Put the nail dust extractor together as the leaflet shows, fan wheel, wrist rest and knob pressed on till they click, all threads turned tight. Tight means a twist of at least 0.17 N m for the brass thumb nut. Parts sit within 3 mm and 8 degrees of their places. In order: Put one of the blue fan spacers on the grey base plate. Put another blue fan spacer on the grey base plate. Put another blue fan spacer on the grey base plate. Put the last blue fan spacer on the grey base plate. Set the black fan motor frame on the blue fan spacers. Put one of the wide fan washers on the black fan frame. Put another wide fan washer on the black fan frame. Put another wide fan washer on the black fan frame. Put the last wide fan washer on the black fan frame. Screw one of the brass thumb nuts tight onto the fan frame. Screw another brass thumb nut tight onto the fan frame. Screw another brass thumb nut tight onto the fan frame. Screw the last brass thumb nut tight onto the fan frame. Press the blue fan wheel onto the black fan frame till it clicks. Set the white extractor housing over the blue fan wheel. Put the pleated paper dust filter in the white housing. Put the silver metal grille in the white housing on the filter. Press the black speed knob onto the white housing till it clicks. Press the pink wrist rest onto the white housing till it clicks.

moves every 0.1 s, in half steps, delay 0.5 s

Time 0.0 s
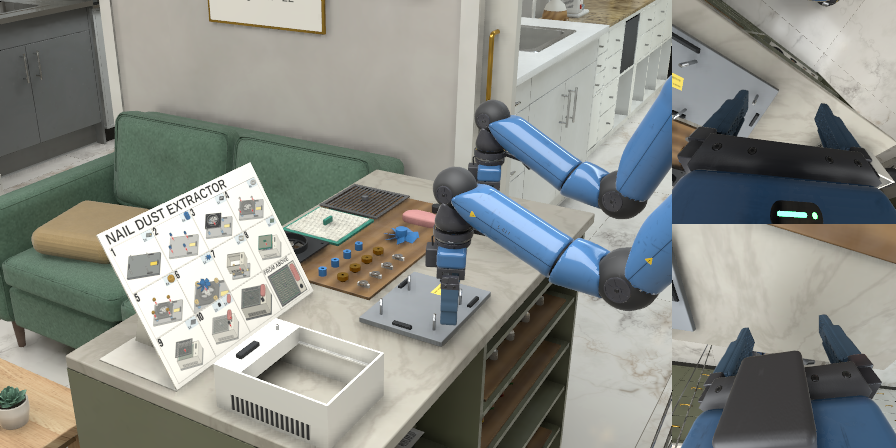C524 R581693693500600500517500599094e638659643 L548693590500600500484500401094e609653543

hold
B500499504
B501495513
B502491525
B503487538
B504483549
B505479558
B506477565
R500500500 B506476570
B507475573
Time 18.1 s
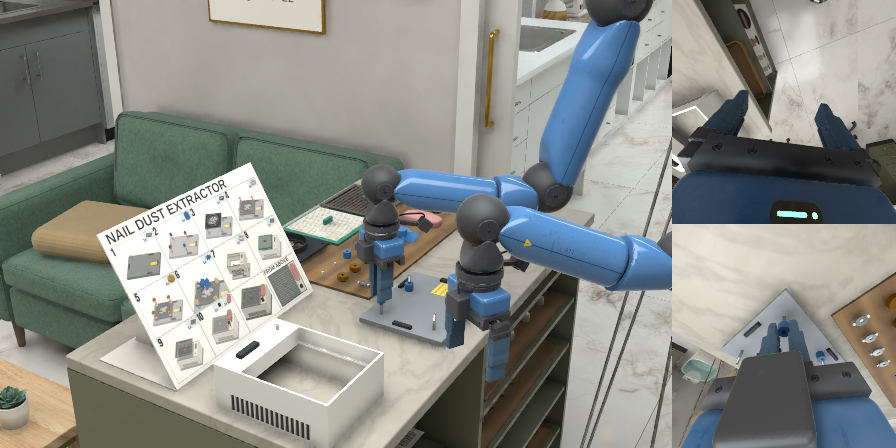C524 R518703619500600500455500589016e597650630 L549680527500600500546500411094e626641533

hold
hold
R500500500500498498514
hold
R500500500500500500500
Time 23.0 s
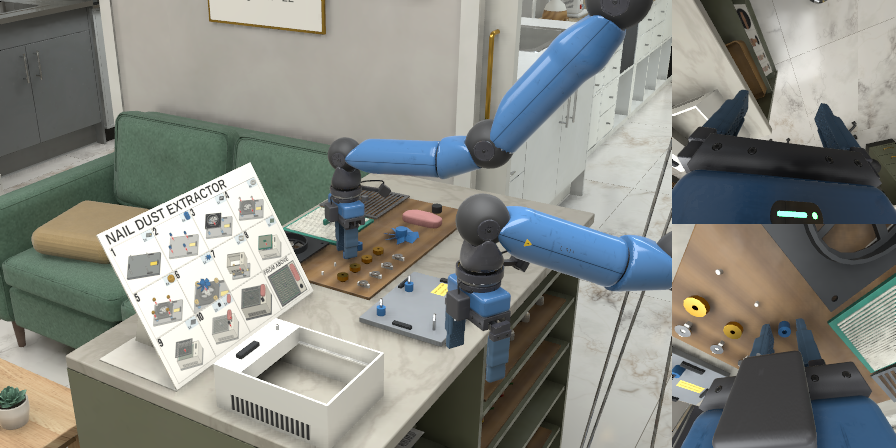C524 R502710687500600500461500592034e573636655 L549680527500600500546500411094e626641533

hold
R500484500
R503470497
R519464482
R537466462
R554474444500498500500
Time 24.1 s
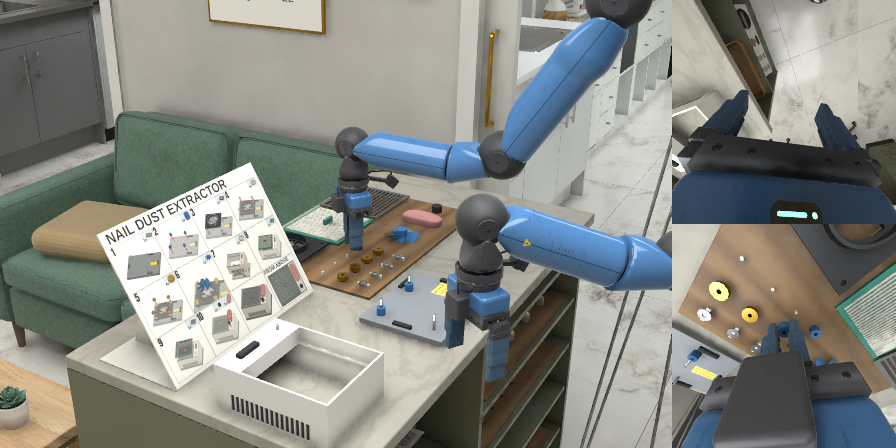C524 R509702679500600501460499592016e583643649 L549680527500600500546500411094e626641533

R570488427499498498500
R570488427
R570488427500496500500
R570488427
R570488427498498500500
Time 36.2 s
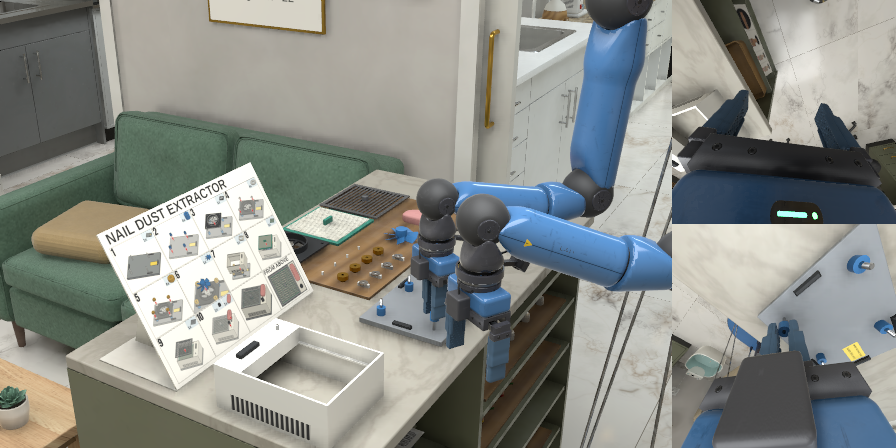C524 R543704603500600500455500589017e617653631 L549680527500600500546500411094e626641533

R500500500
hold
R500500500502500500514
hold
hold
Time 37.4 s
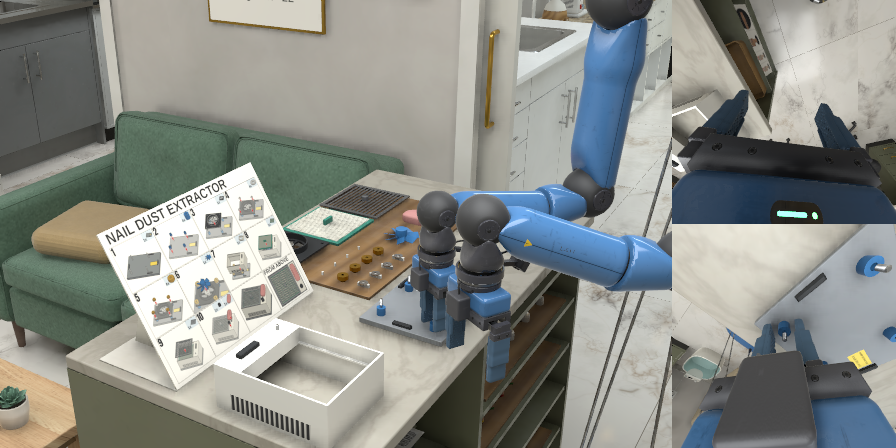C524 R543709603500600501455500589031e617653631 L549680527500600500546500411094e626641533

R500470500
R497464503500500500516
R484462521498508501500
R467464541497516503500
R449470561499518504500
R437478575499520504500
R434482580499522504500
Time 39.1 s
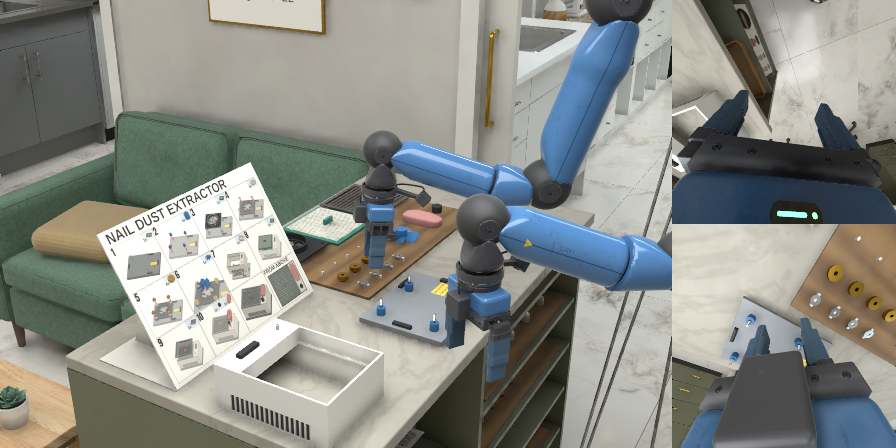C524 R511690641491600499491500600047e593648636 L549680527500600500546500411094e626641533

R434480580500524506500
R434480580502522507500
R434480580503522505500
R434480578503522505500
R439480575502520507500
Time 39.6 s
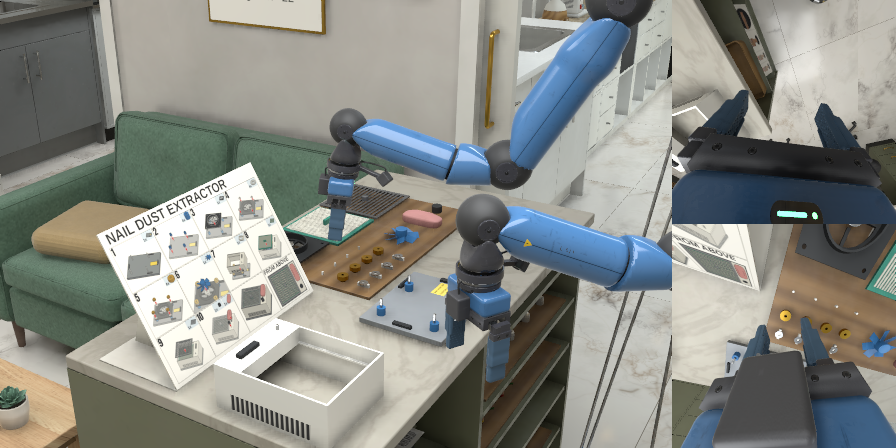C524 R493685664487599502513500599047e575639645 L549680527500600500546500411094e626641533

R452484560502516507500
R467488541501512504500
R483492518
hold
R500498498502500500500
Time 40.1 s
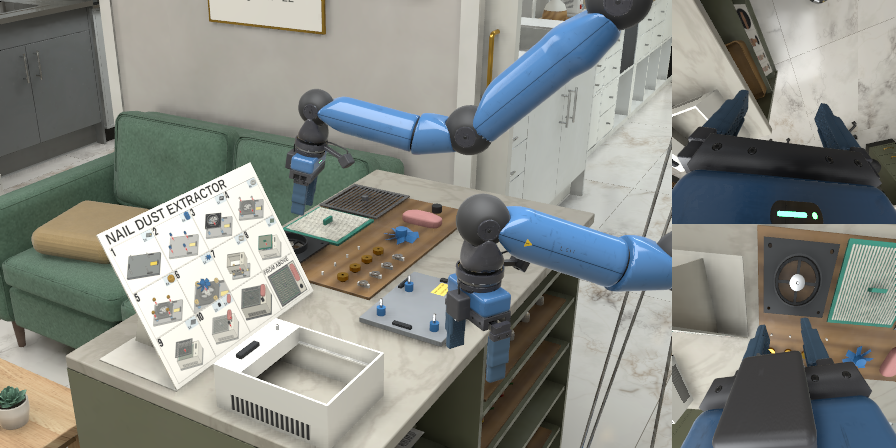C524 R474680686483598506534500594047e558623657 L549680527500600500546500411094e626641533

R500500498
hold
L500500500
R500508500e500510500 L500508500e500510500
R502524500e500524500 L500524500e500524500
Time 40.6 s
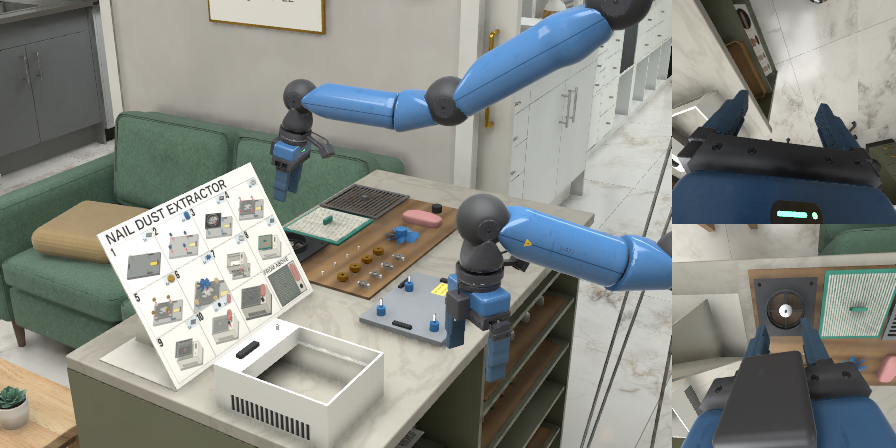C524 R468678694481598508541500591047e554616660 L549680527500600500546500411094e626641533

R500538500e500536500 L502538500e502536500
R500548500e500538502 L500548500e502542500
R500546500e500540500 L500546500e502542500
R500540500e500540500 L500540500e500540500
R500540500e500540500 L500540500e500540500
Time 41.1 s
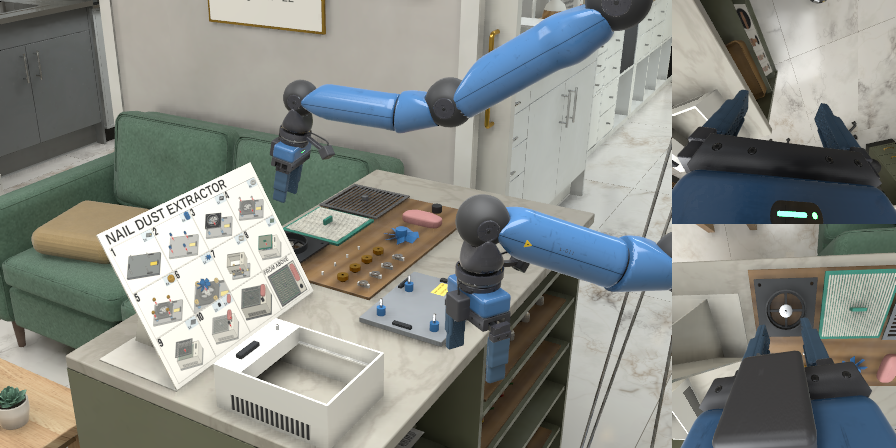C524 R468679694481598509541500591047e554618660 L549682527500600500546500411094e626644533

R502540500e500540500 L500540500e500540500
R502536500e500540500 L502534500e500540500
R500524500e502542500 L500524500e498538500
R500508500 L500510500
hold
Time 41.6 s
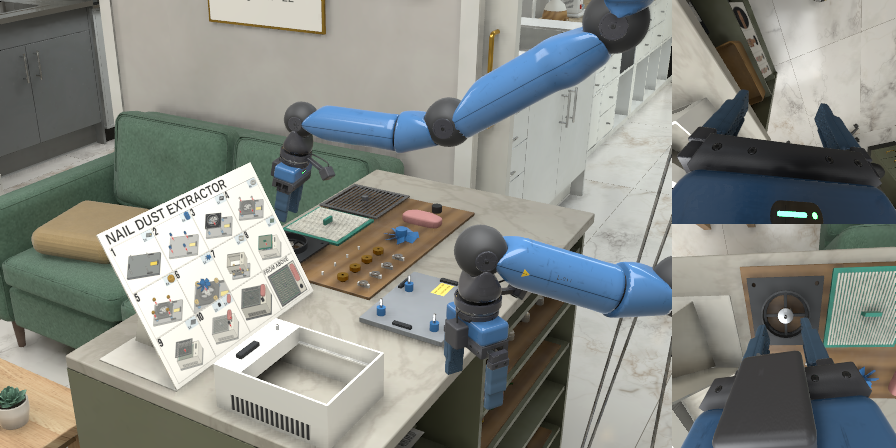C524 R468692694481598509541500591047e553629660 L549694527500600500546500411094e627655533

hold
hold
hold
R500522500
R500542502
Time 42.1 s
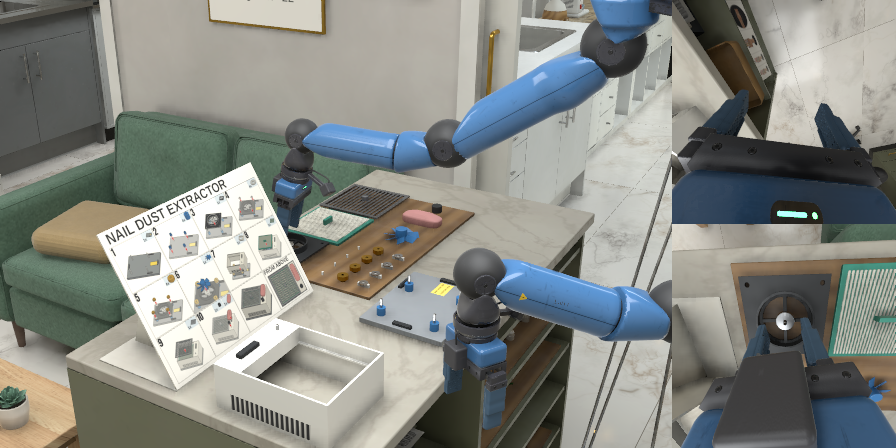C524 R468698694481598509541500591047e554637660 L549701527500600500546500411094e626662533

R501544502
R501536502
R502522500
hold
hold
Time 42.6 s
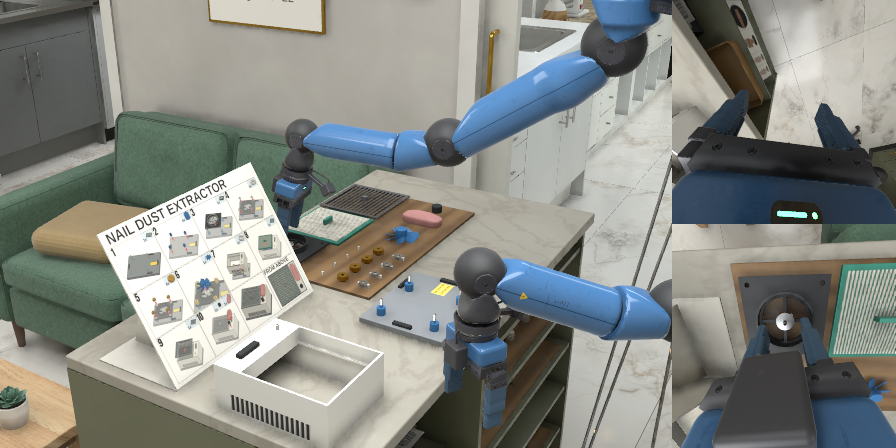C524 R468702694481598509541500591047e553636660 L549701527500600500546500411094e626662533

R500498500500500500475
hold
hold
hold
hold
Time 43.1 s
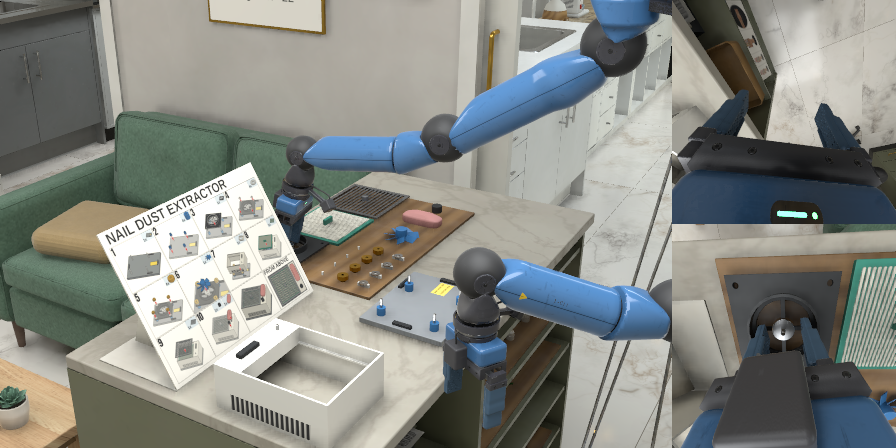C524 R468708694481598509541500591047e552635660 L549701527500600500546500411094e626662533

hold
hold
hold
R500494500
R502488499
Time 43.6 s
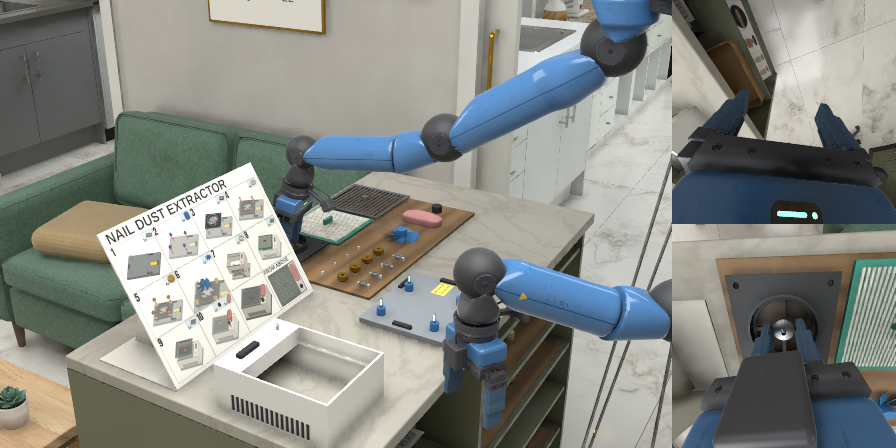C524 R468708694481598509541500591031e552634661 L549701527500600500546500411094e626662533

R519480488
R538474479
R557476469
R575480457
R585486450
R589488442
R589488436
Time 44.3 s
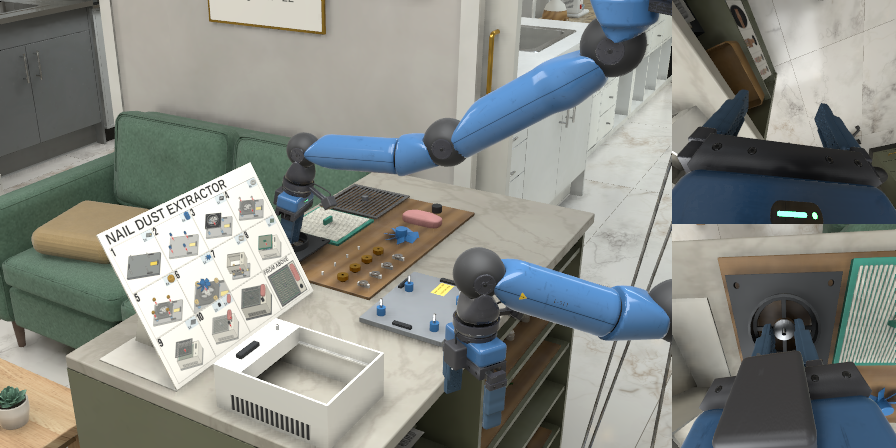C524 R471706692481598509541500591030e558643658 L549701527500600500546500411094e626662533

R585490433
R582488430
R581488426
R578490421
R575492418
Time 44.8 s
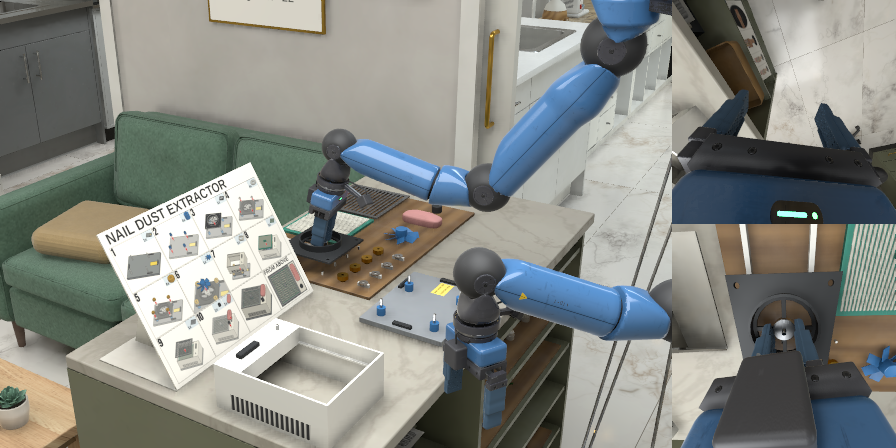C524 R492701679481598509541500591030e580662647 L549701527500600500546500411094e626662533

R571492417
R566496414
R563500409
R561500408
R553500413
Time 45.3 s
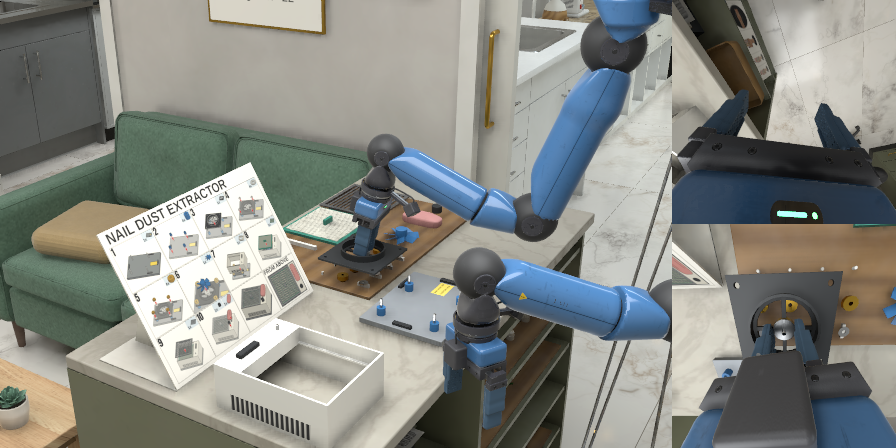C524 R515698659481598509541500591030e600671637 L549701527500600500546500411094e626662533

R543502422
R531502442
R517502465
R506500485
hold
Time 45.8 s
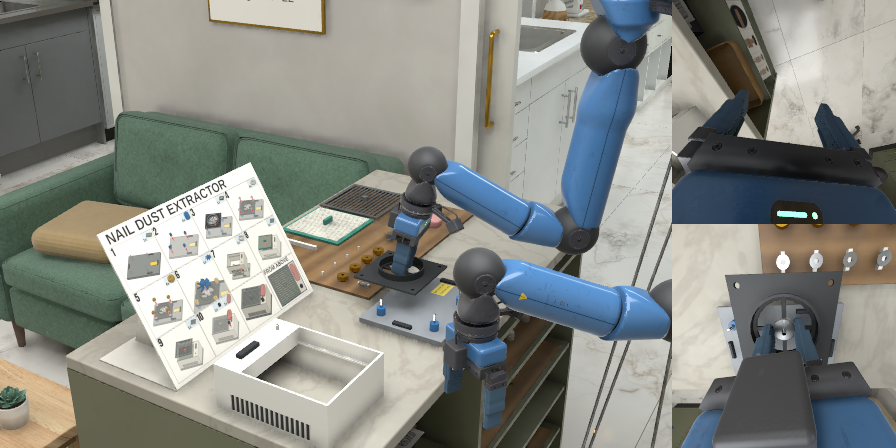C524 R532697635481598509541499591030e617674633 L549701527500600500546500411094e626662533

hold
hold
hold
hold
R500500498
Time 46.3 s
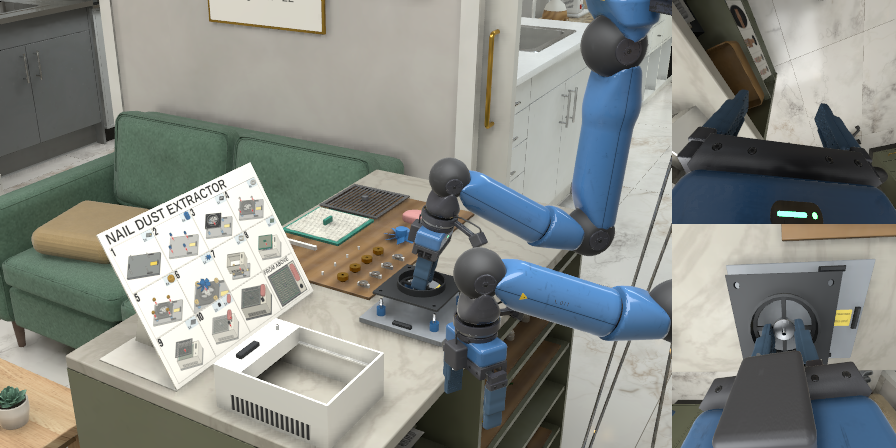C524 R538697624481598509541500591030e620674633 L549701527500600500546500411094e626662533

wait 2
R502510500
R502520500
R502522500500498500500
R502522499
R502520499
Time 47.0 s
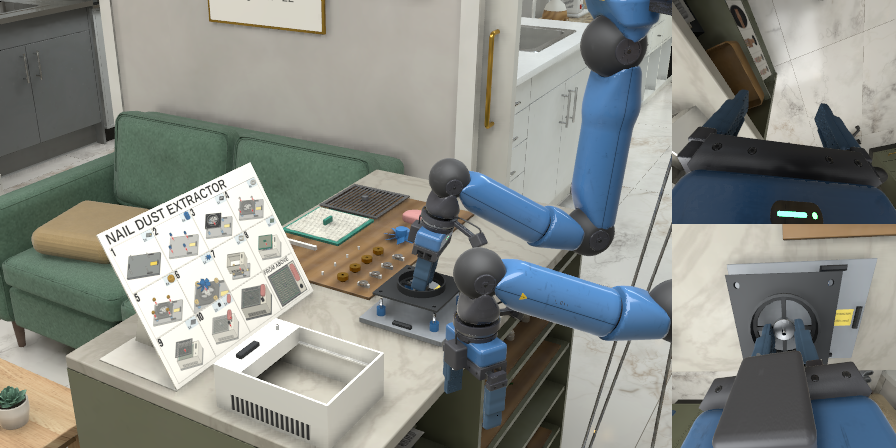C524 R538698623481598509541500591030e620674633 L549701527500600500546500411094e626662533

R500516500
R500510500
hold
hold
R500500500500500500514
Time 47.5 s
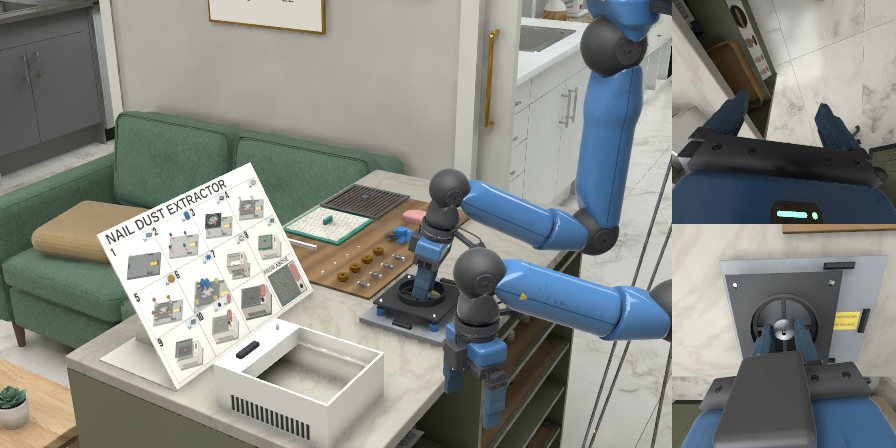C524 R538704623481598508540500592030e623674633 L549701527500600500546500411094e626662533

hold
hold
hold
hold
hold
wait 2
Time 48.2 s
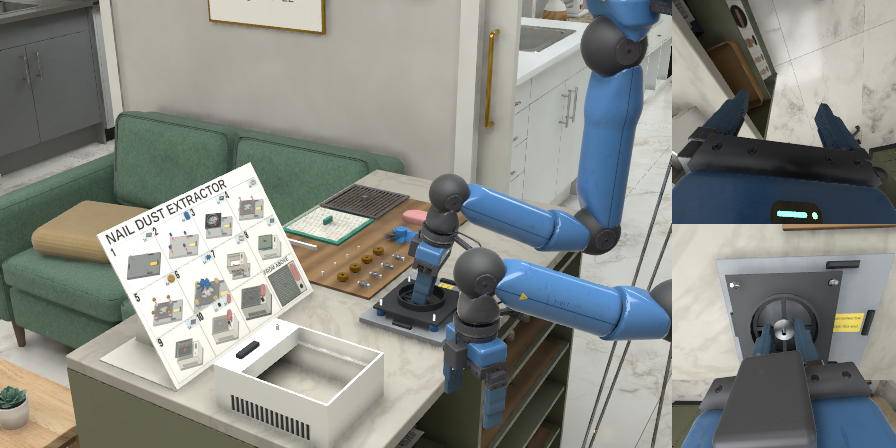C524 R538705623481598508540500592043e623674633 L549701527500600500546500411094e626662533

R500478500
R500460500
R500464500
R502476500
R502488500
R500496500
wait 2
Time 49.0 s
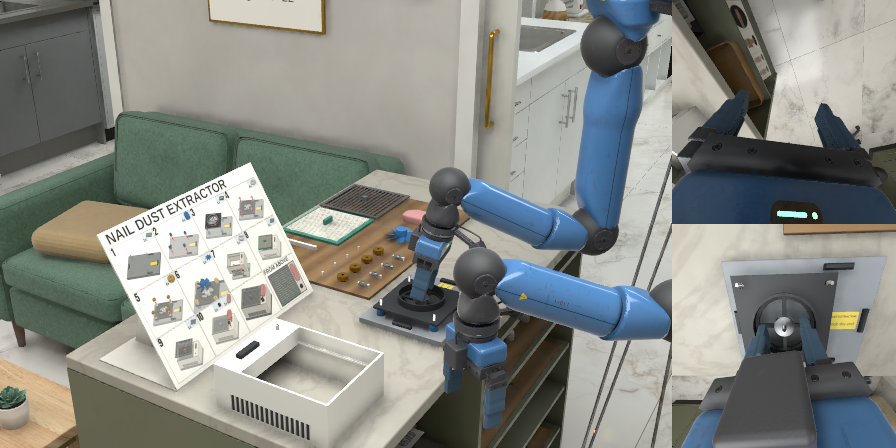C524 R538700623481598508540500592044e621674633 L549701527500600500546500411094e626662533

B501501496
B503502484
B506504467
B509506452
B510507443
B511507438
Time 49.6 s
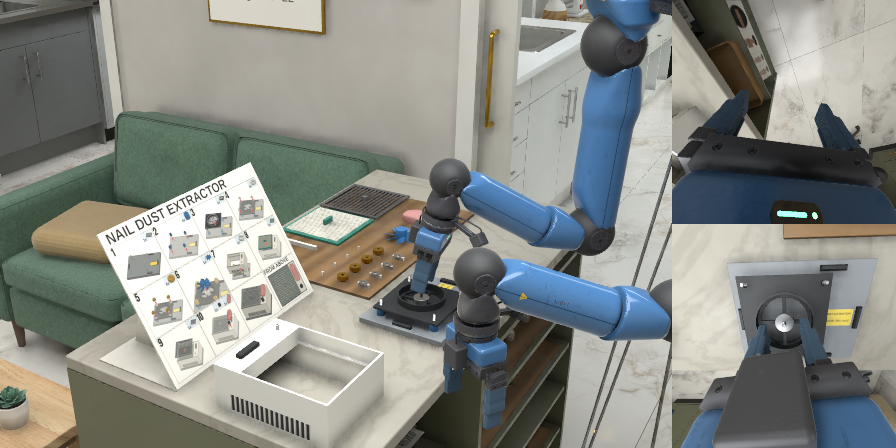C524 R538698623481598508540500592044e621674633 L549701527500600500545500411094e626662533

B512507438
B511507443
B508506454
B505504469
B502502486
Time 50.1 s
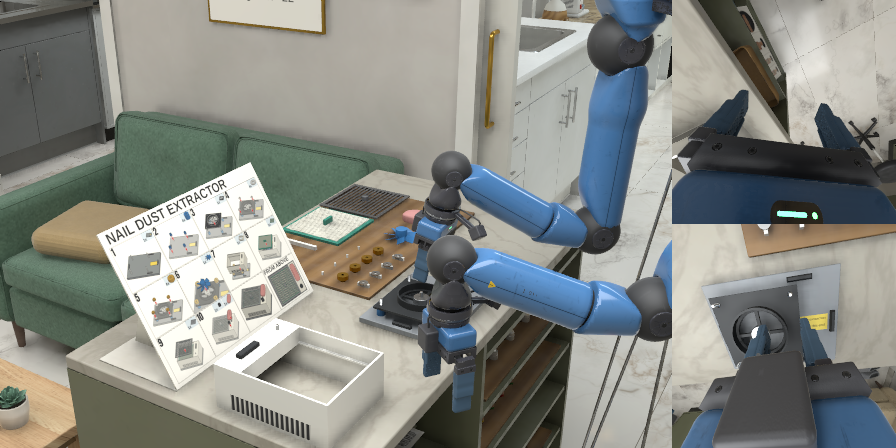C524 R542698639483598511554500584044e625674635 L537701542500600500530500405094e612662537

hold
hold
hold
hold
hold
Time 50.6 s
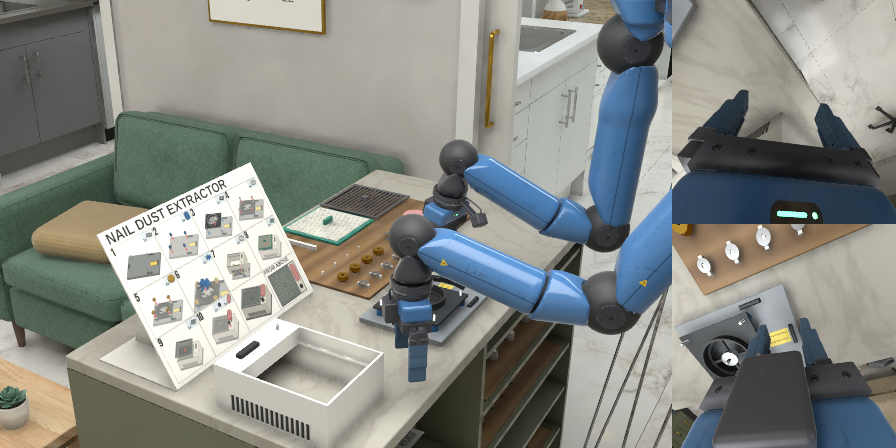C524 R549698655485598514568500573044e630674637 L527701560500600500513500401094e602662541

R500496500 L500496500
R500484500e500486500 L500484500e500486500
R502468500e500468500 L500468500e500468500
R502456500e500458500 L502456500e500458500
R502450500e496458500 L502448500e498458500
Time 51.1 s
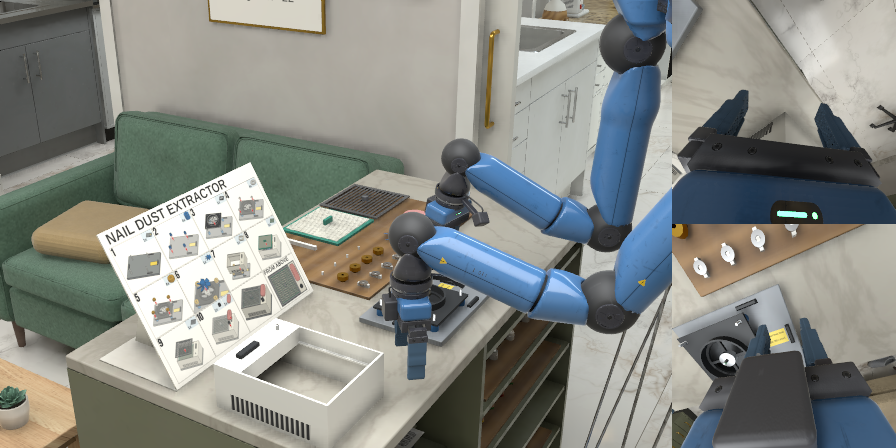C524 R549698655485598514568500573044e630674637 L527701560500600500513500401094e602662541

R500452500e496460500 L500452500e498458500
R500458500e498460500 L500458500e500460500
R500462500e500460500 L500462500e500460500
R500462500e500460500 L500460500e500460500
R500468500e504460500 L500466500e502462500
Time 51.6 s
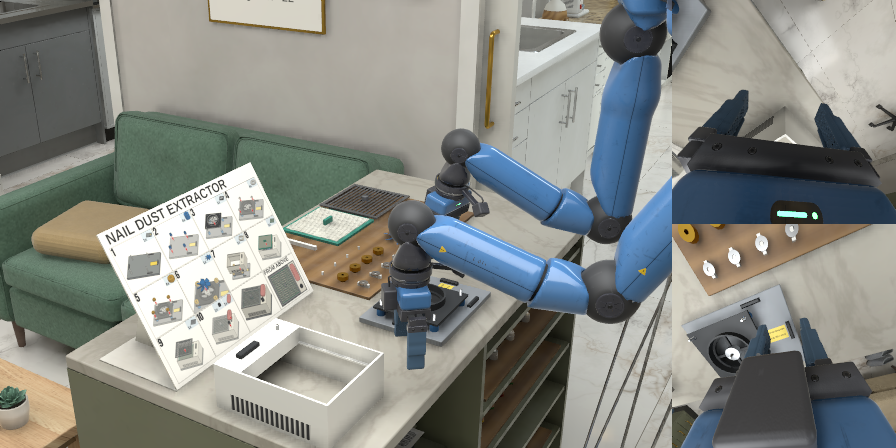C524 R549690655485598514568500573044e629666637 L527693560500600500513500401094e602654541

R500480500e506468499 L502482500e504470500
R502494500 L502496500
hold
hold
hold
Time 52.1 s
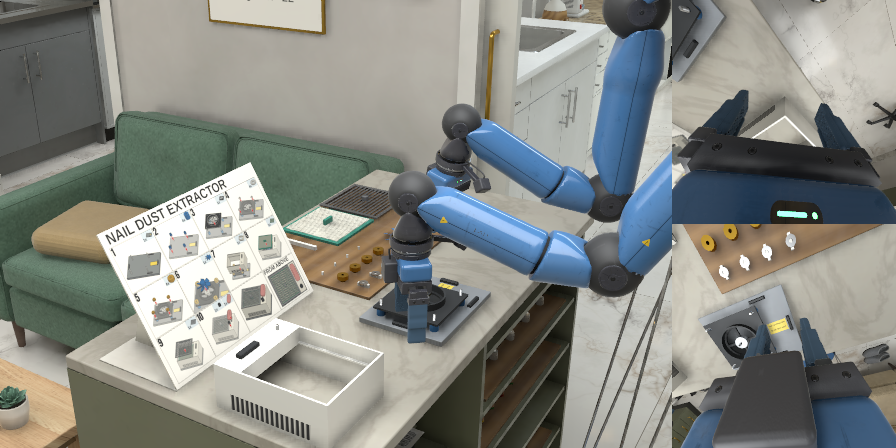C524 R549678655485598514568500573044e629655637 L527681560500600500513500401094e602643541

R496500500500500500488 L496498500500496500460
R484512503498500498500 L484500497502472496460
R470526507496498496500 L467504495501444492460
R451542510493498493500 L453506494503426492500
R435554514493496491500 L447506493505420492500
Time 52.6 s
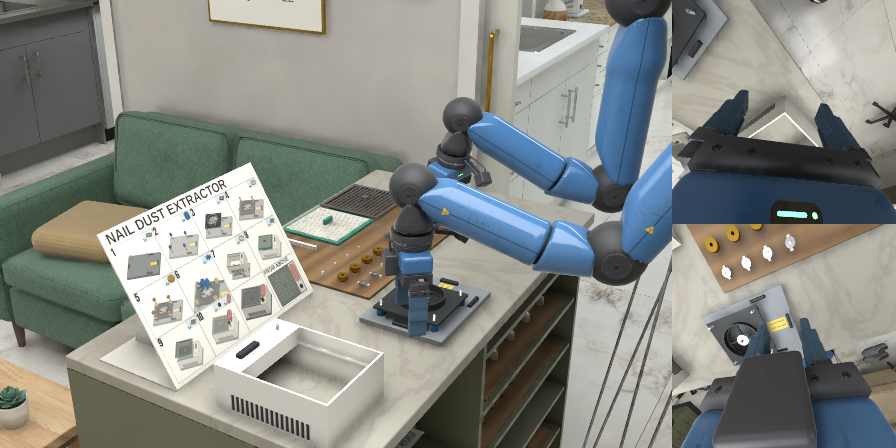C524 R549677655485598514568500573044e630653637 L527680560500600500513500401094e602641541

R429558516491496491500 L445506493507418493460
R429558516491496491500 L447504495507416493460
R429558516491496493500 L449504494510416495470
R433556516491496493500 L447504495510416497500
R447544513494498495500 L445504493510416499500
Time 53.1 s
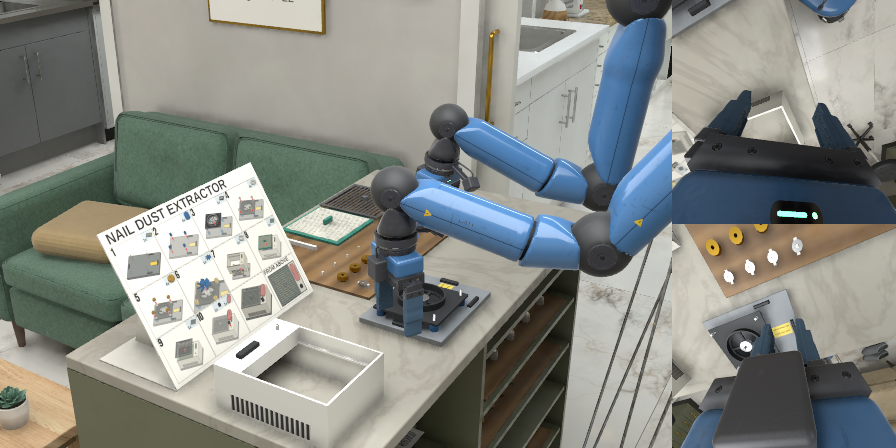C524 R541684657489599510567500574032e619652638 L520681559505600503556500417073e592635541

R461530509496498496500 L445504495510418501500
R476518504498498498500 L445506493510418503500
R490508501 L443504493510416503500
R498502500500500500500 L443504491510416505500
L443504489509418507500
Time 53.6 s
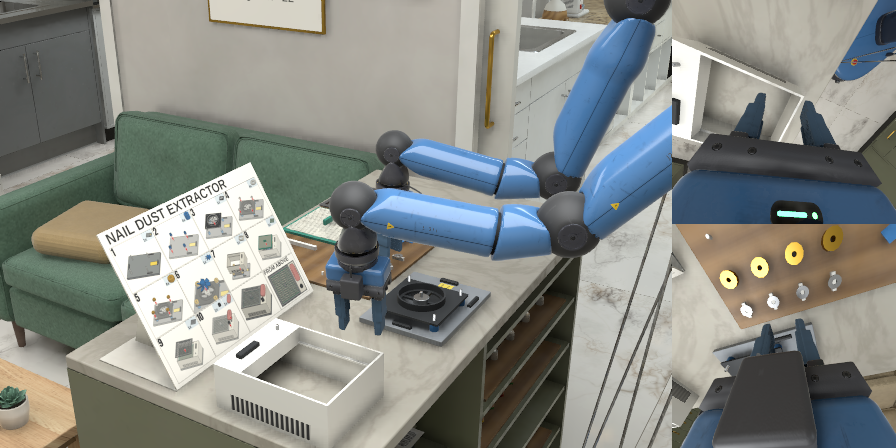C524 R521701661498600502564500577032e599647643 L504683557503599516599499484035e581626538

L449504490507426507500
L457502492505438508500
L475502494503464506500
L492500499
hold
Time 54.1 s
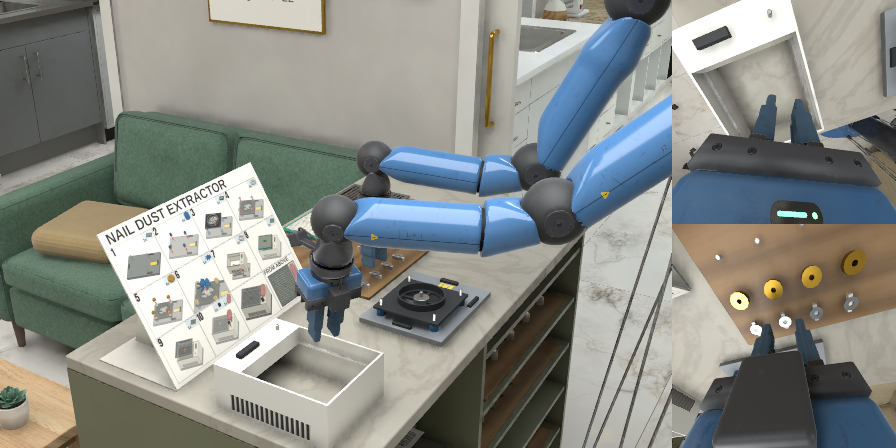C524 R517704662500600500564500577032e595645645 L488685555485597521580499560024e576621536

hold
L502500500
hold
hold
L502500502
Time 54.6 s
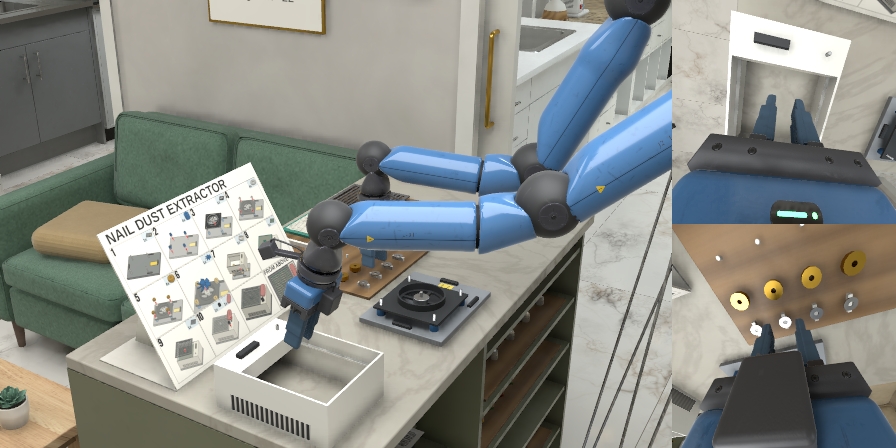C524 R517704662500600500564500577032e595645645 L480685554474595517553499585024e575619536

hold
hold
hold
R502514500
R504530500
R504530500
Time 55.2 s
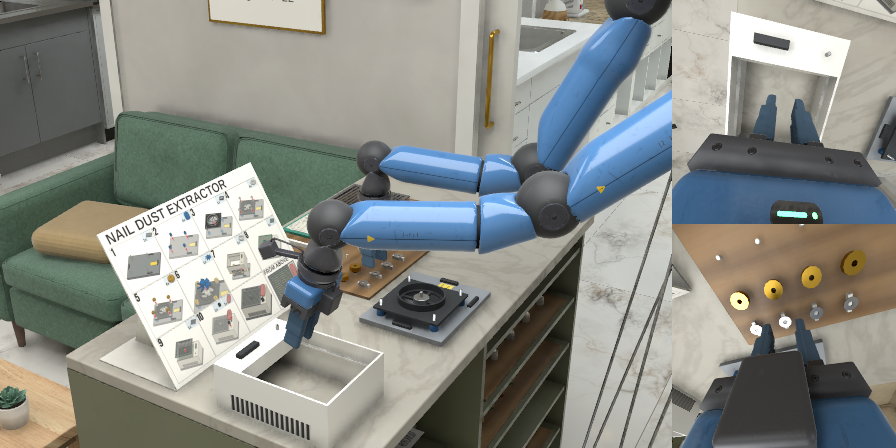C524 R517704662500600500564500577032e595645645 L481685554474595517553500585024e575620536

R502524500
R502514500
hold
hold
R500498500500500500476
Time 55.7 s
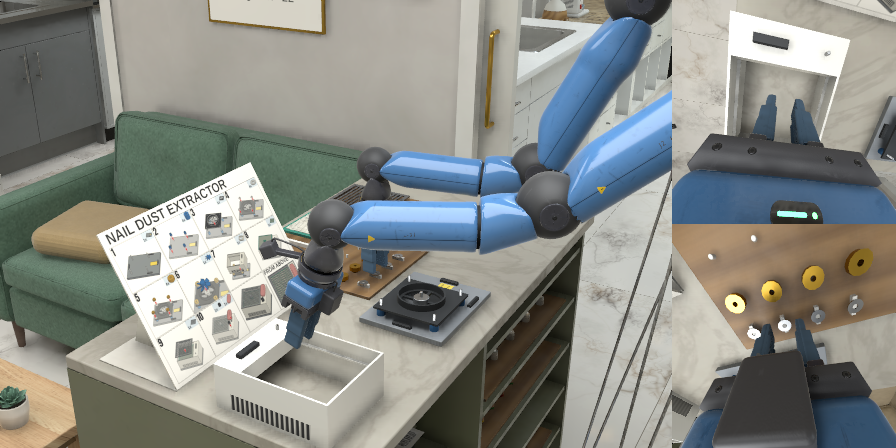C524 R517709662500600500564500577032e595645644 L481685554474595517553500585024e575620536

hold
R500500500
hold
hold
hold
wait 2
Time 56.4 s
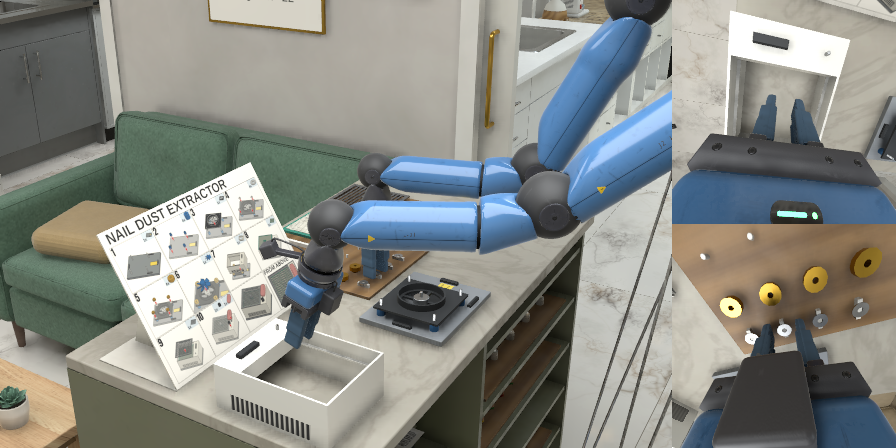C524 R517711662500600500564500577031e595645645 L481685554474595517553500585024e575619536

R500492500
R504482498
R516466481500504500500
R533454461500508500500
R549452446500508500500
R561458435500508498500 L502498498
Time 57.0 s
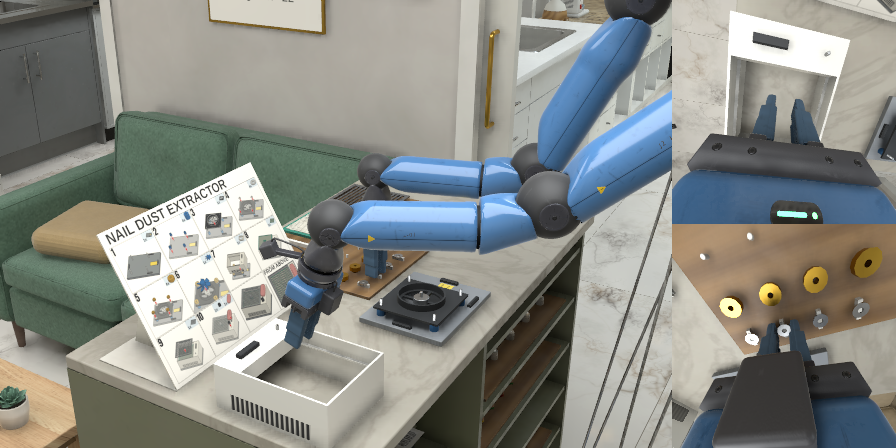C524 R517710662500600500564500577019e595645645 L481685554474595517553500585024e575620536

R555466439500508498500
R542474452498506500500
R526484472498504500500
R511492487
R504498496
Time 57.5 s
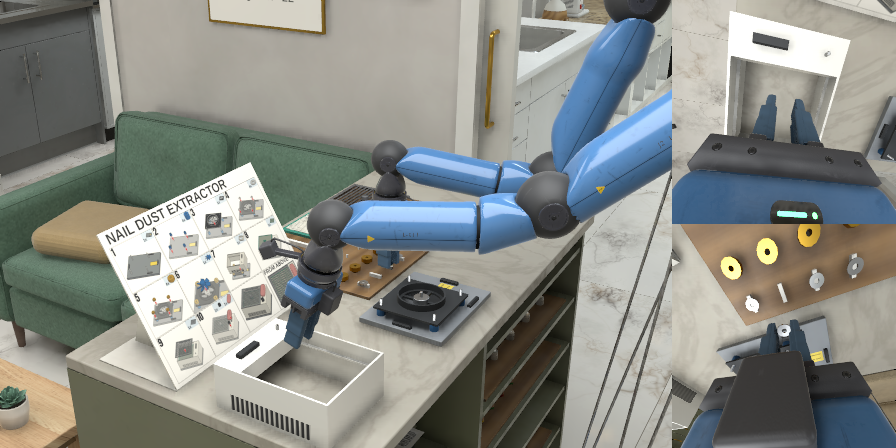C524 R527699651500600501568500573019e606649640 L481685554474595517553500585024e575619536

hold
hold
hold
hold
hold
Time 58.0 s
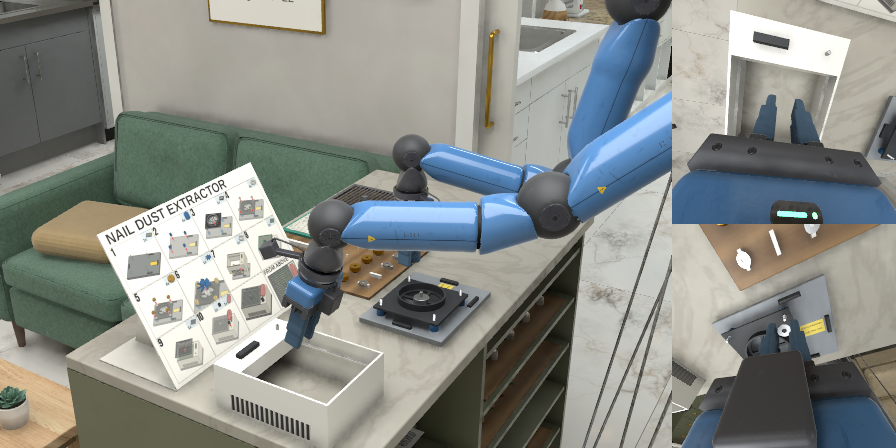C524 R534695643500600500570500571019e612651638 L481685554474595517553500585024e575620536

hold
R500516500
R500532500
R502534502
R502530502
R502526500
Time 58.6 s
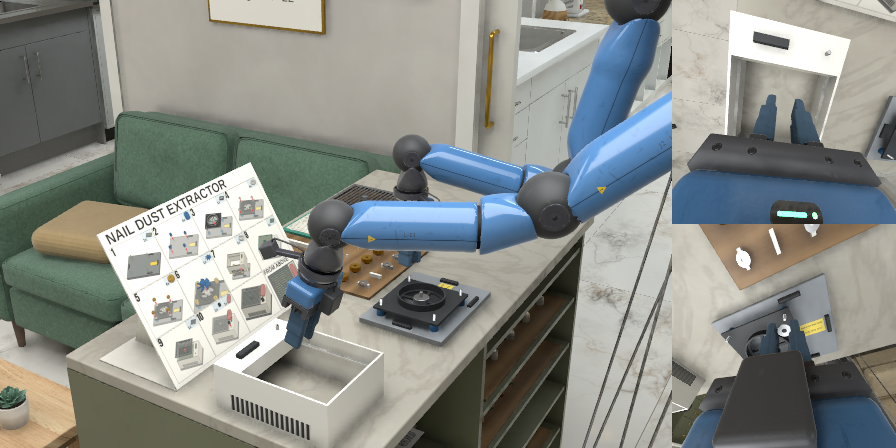C524 R534695643500600500570500571019e612651638 L481685554474595517553500585024e575620536

R502520500
R500514500
R500510500
hold
hold
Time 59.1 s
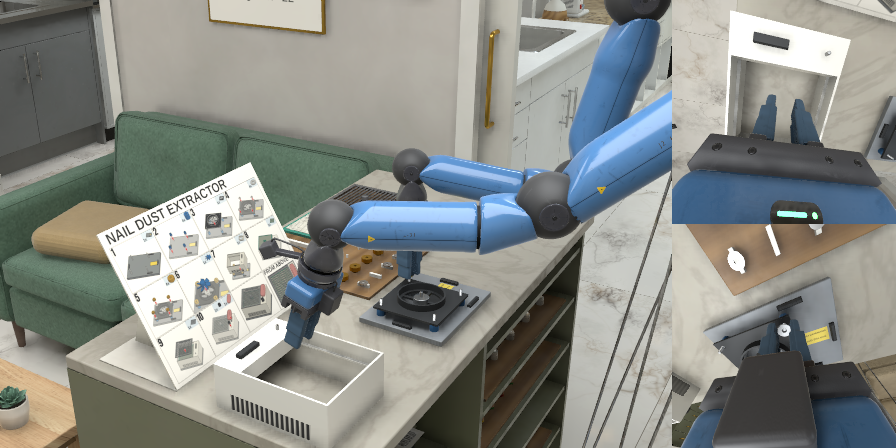C524 R534704644500600500570500571019e613651638 L481685554474595517553500585024e575620536

hold
hold
hold
hold
hold
R500500500500500500510
R500500500500500500508
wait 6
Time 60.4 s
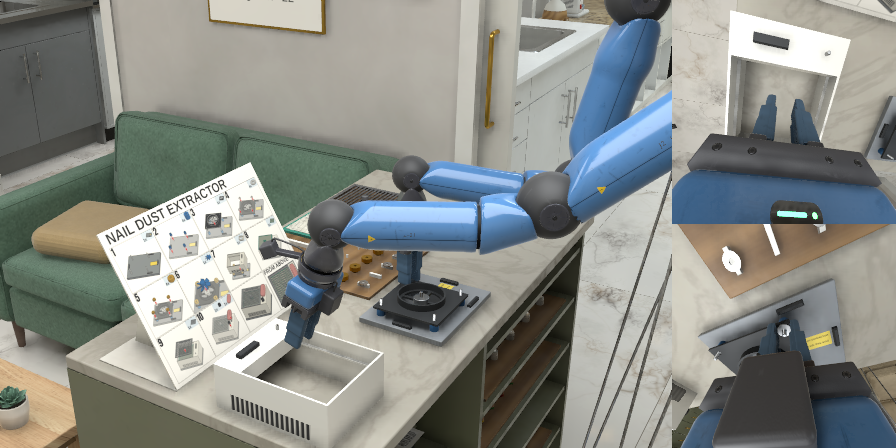C524 R534706644500600500570500571019e613651638 L481685554474595517553500585024e575620536

R500484500
R496468500500502500505
R477468508
R451478516
R428498524500502498500
R414516530500504500500
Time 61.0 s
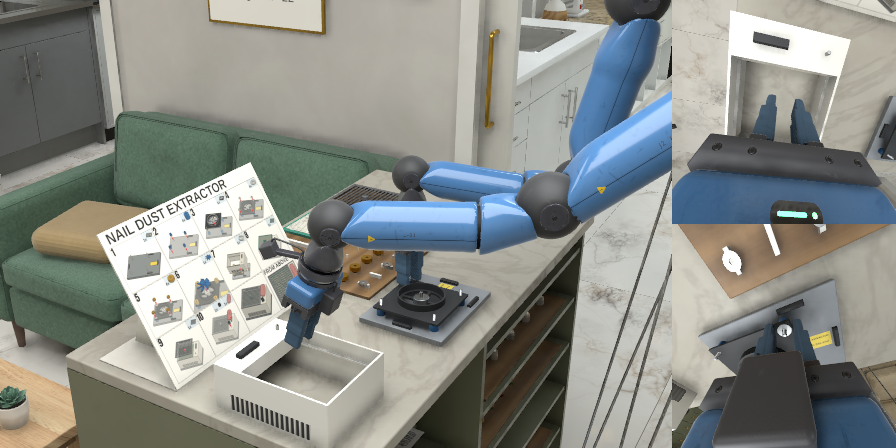C524 R534705644500600500570500571027e613651638 L481685554474595517553500585024e575620536

R424520527
R443514519500502500500
R467508511
R486502505
hold
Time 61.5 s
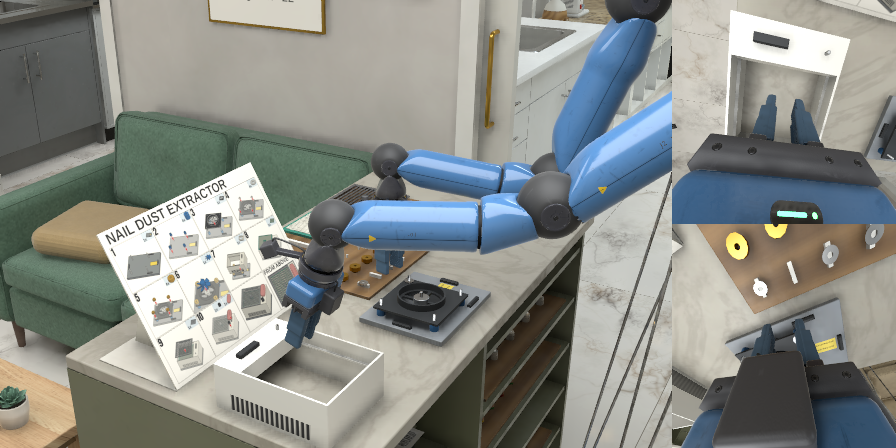C524 R519702649500600500572500569032e598647640 L481685554474595517553500585024e575620536

hold
hold
hold
hold
R502514500
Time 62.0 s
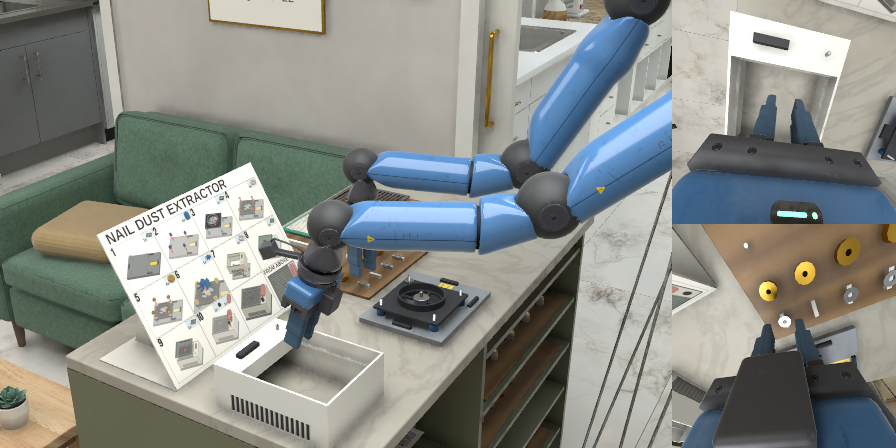C524 R510704652501600500573500569032e589642642 L481685554474595517553500585024e575620536

R504528500
R504530500
R502524500
R500514500
hold
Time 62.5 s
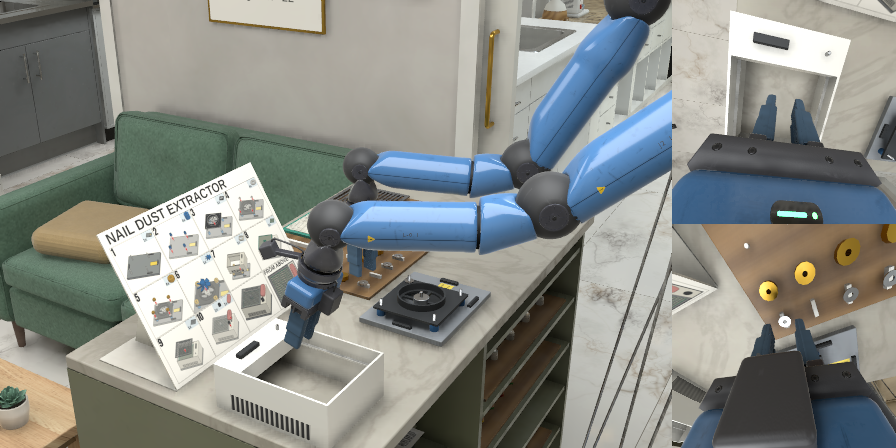C524 R510706652501600500573500569032e589643642 L481685554474595517553500585024e575620536

R500500500
R502500500500500500477
hold
R500498500
hold
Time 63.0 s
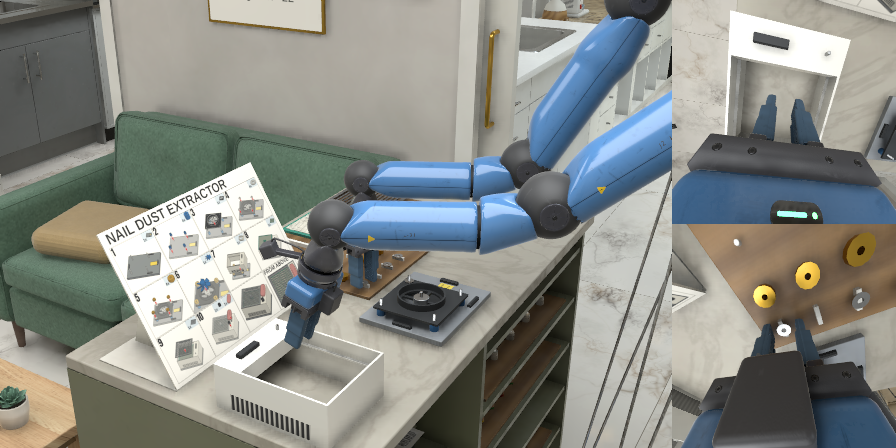C524 R510711652500600500573500569032e589642642 L481685554474595517553500585024e575620536

hold
hold
hold
hold
R500492500
R502484496
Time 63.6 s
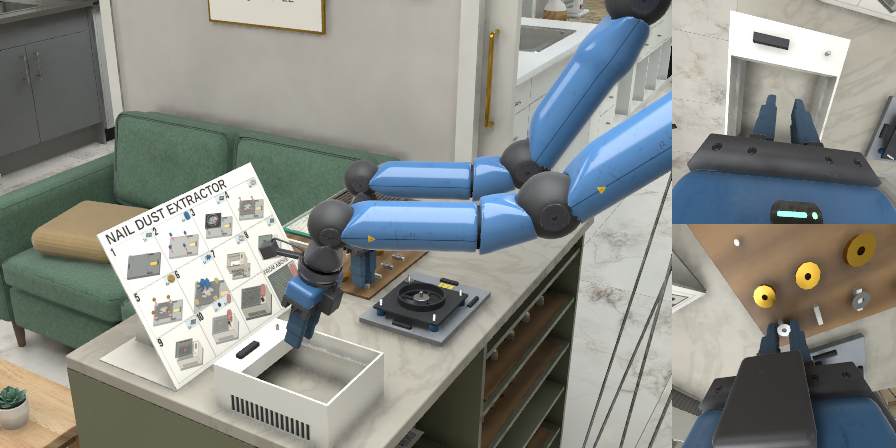C524 R510711652501600500573500569018e589642642 L481685554474595517553500585024e575620536

R506472477
R512460455500498500500
R516462432
R521466414500498500500
R522470408
R520470412500498500500
R518476428
